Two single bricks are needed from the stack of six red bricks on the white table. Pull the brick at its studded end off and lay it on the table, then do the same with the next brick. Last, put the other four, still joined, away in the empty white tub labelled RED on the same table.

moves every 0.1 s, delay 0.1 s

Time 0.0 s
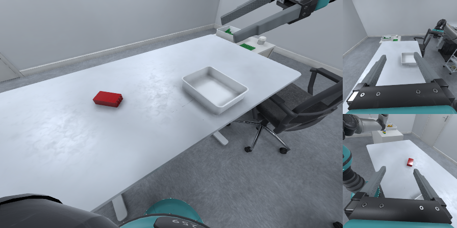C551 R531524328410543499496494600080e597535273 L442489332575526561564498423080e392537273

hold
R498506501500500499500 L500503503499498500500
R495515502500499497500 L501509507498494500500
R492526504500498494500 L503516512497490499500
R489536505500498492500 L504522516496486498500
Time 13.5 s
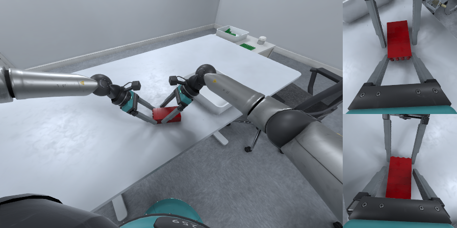C551 R490609337436576491486501599075e563559286 L482610338565576509514500401063e402533289

hold
R500500500
R500500500500500501477
R500500500
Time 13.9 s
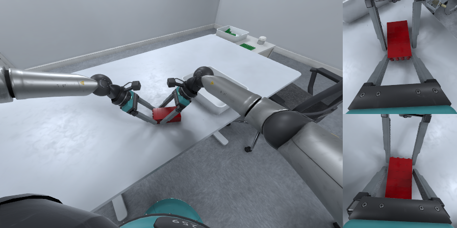C551 R489610337435576491486501599073e563559286 L482610338565576509514500401063e402533289

R500499500500500500500
hold
hold
hold
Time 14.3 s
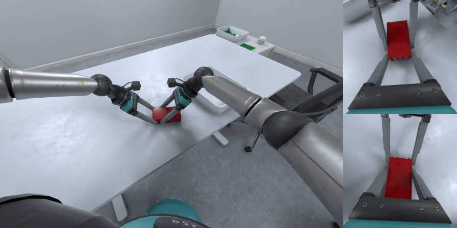C551 R489610337435576491487501599063e563559285 L482610338565575509514500401063e402533289

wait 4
L494500500
L488500499
L484499498
R501499500 L485497497
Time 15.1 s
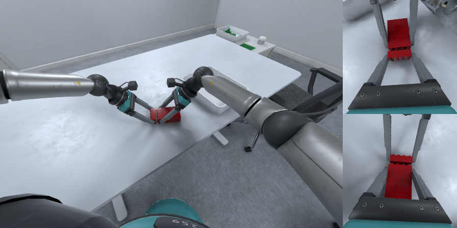C551 R489610337435576491486500599063e563559286 L477609337565575510515500401063e400533287

L486495498
L488494498
L494496499
hold
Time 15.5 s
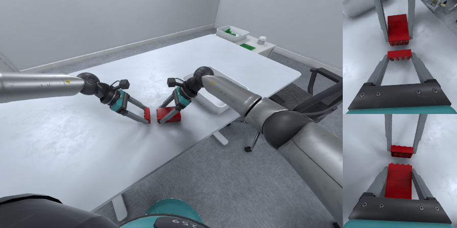C551 R489610337435576491486501599063e563559286 L473607336565575509514500401063e397532283

L500500500
hold
R500500500500500500515 L498499500
L490498499
L481496497
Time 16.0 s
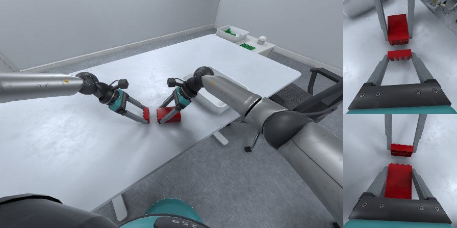C551 R489610337435575491486501599073e563559285 L471607336565576509514500401063e396532282

L472498496
L468501495
L472503496
R501500500 L479505497
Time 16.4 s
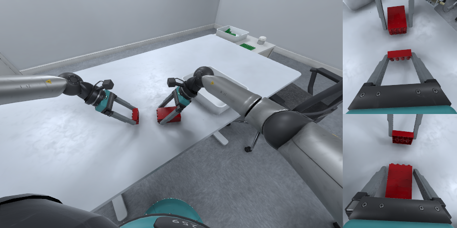C551 R489610337435575491486501599078e563559286 L458607334565575510515500401063e392532275

R506500501 L487508498
R510500502 L493509499
R511500502 L497506500
R510500501
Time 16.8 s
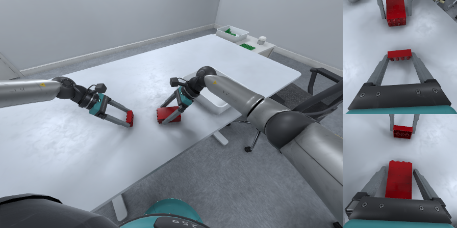C551 R493610338435575491486500599078e564559285 L454610334565575510514500401063e392532274

L500501500
hold
R500501500500500500474 L500501500500500500517
hold
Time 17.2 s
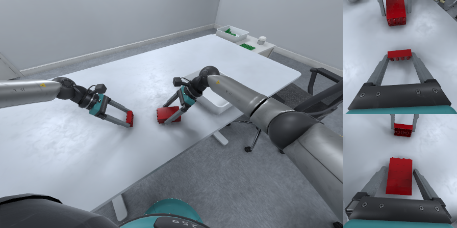C551 R494610338435575491486500599077e565559285 L454610334565576510514500401064e392532274

hold
hold
hold
hold
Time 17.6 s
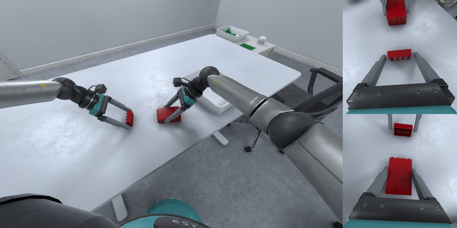C551 R494610338435575491487500599063e565559285 L454610334565576510514500401080e392532274

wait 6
L504492501
L510484501
L521482503
L531486505500500501500
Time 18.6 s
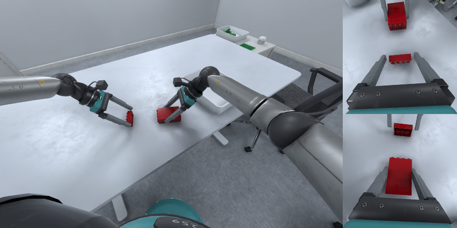C551 R494610338435575491487500599063e565559285 L459605335565575510514500401080e392531275

L539492506
L542498506e515497525
L539504504500500501500e517499525
L533506505e517503522
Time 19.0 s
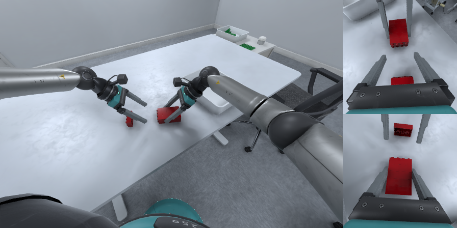C551 R494610338435575491487500599063e565559285 L477603337564576509514500401080e398531285

L525511503e515504518
L518513502500500500495
L513512502
L509509501
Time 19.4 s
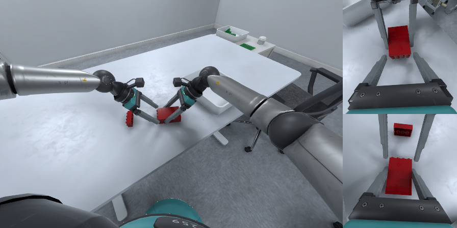C551 R494610338435575491486500599063e565559285 L486608338563577509514500401075e404533292

L505505500
hold
hold
L499500500500500499477
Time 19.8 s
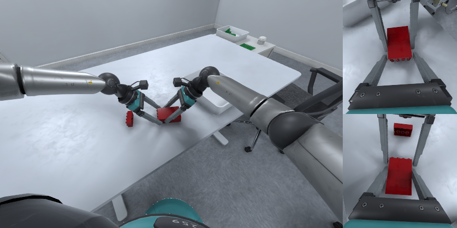C551 R494610338435575491487500599063e565559285 L487610338563577509514500401075e405533293

hold
hold
R500501500
hold
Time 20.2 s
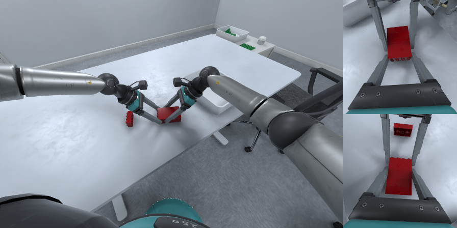C551 R494610338435575491487500599063e565559285 L487610338564576509514500401063e405534292

hold
L495499500
L489499499
L484498498
L484496498500500500500
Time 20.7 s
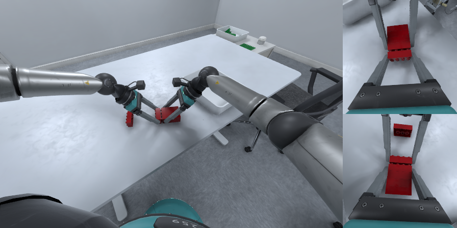C551 R494610338435575491487500599063e565559285 L482609338564576509514500401063e402534290

L486495498
L488494498
L494496498
hold
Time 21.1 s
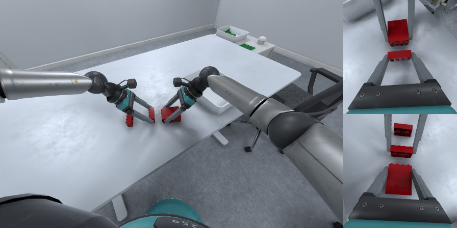C551 R494610338435575491486500599063e565559285 L478607337564576509514500401063e399533287

hold
L500500501
L499500501
L494500499
L488500498
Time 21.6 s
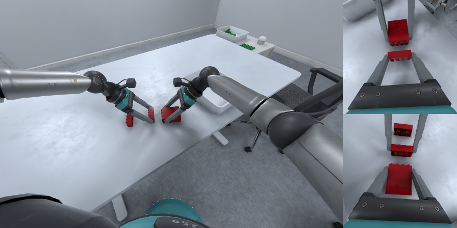C551 R494610338435575491486500599063e565559285 L477607337564576509514500401063e399533286

L487502498
L489505499
L492506499
L495507500500500500517
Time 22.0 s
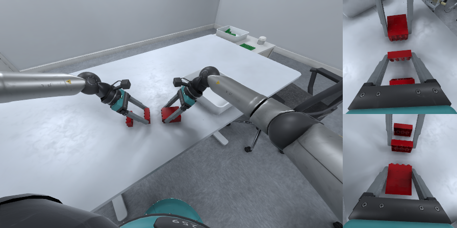C551 R494610338435575491486500599063e565559285 L472608336564576509514500401063e397533283

L498505500
hold
hold
hold
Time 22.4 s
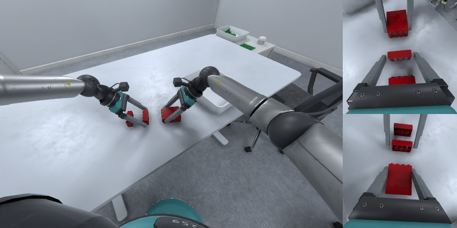C551 R494610338435575491487500599063e565559285 L471610336564576509514500401080e397534283

hold
R500490500 L495491500
R501478501 L490482499
R506468506500504500500 L484473498
R513465512500509500500 L478468497
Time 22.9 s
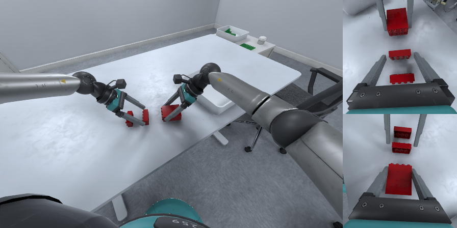C551 R495604338435576491487500599063e568556286 L468605336564576509514500401080e394531279

R521468518500513500500 L472467496
R526474523500516500500 L468469496
R528480525500517501500 L467470496
R528483525500517501500 L467470496
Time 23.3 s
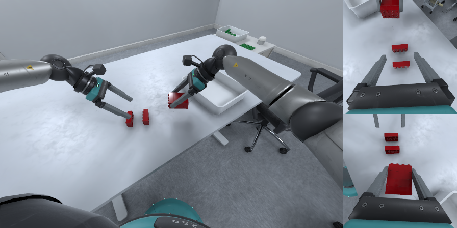C551 R505591347435576505509500600063e576550284 L456590334564576509514500401080e389528269

R528488524500518500500 L471474496
R528491525500518500500 L476479497
R529493525500517500500 L483485498
R529495524500517499500 L488490499
